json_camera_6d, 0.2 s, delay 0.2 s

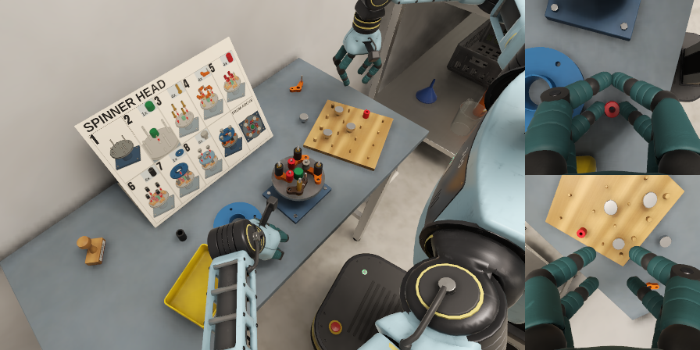R 239 -260 847, 4 56 82, -99 13 -3, 32, tips 19 -24 131, 19 24 131, -19 24 131, -19 -23 131. L 20 142 742, 30 14 94, 85 41 -33, 0, tips 18 6 130, 19 -8 130, -19 -15 131, -19 14 131. Base. Camera 739, -5 -56 -82
{"right": {"position": [0.239, -0.260, 0.847], "rotation": [0.127, 0.816, -0.564, -0.991, 0.130, -0.035], "gripper": 0.032, "thumb": [0.019, -0.024, 0.131], "index": [0.019, 0.024, 0.131], "middle": [-0.019, 0.024, 0.131], "ring": [-0.019, -0.023, 0.131]}, "left": {"position": [0.020, 0.142, 0.742], "rotation": [0.431, -0.902, -0.008, 0.849, 0.409, -0.334], "gripper": 0.000, "thumb": [0.018, 0.006, 0.130], "index": [0.019, -0.008, 0.130], "middle": [-0.019, -0.015, 0.131], "ring": [-0.019, 0.014, 0.131]}, "base": [0.000, 0.000, 0.000]}

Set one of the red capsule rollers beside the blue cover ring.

{"right": {"position": [0.239, -0.260, 0.847], "rotation": [0.127, 0.815, -0.565, -0.991, 0.130, -0.035], "gripper": 0.032, "thumb": [0.019, -0.024, 0.132], "index": [0.019, 0.024, 0.131], "middle": [-0.019, 0.024, 0.131], "ring": [-0.019, -0.023, 0.131]}, "left": {"position": [0.020, 0.150, 0.755], "rotation": [0.436, -0.900, -0.009, 0.847, 0.413, -0.334], "gripper": 0.000, "thumb": [0.018, 0.004, 0.130], "index": [0.019, -0.005, 0.129], "middle": [-0.019, -0.009, 0.129], "ring": [-0.019, 0.008, 0.129]}, "base": [0.000, 0.000, 0.000]}
